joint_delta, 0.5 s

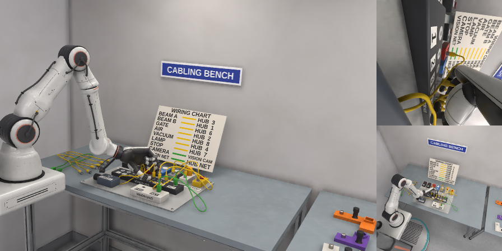R joints 13 34 133 59 -68 -61, 547 -295 45, 0 -87 -48, 100 0 1, 17, tips 24 40 155, 24 95 157, 8 62 107, -14 58 91, -30 56 84. Torso joints 572. Base. Camera -794 -1199 671, 85 47 -22, 50 -87 6

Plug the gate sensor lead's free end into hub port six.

R498495503504500496499t501499500i500497499m500500499r500500503l501500501 B500500500
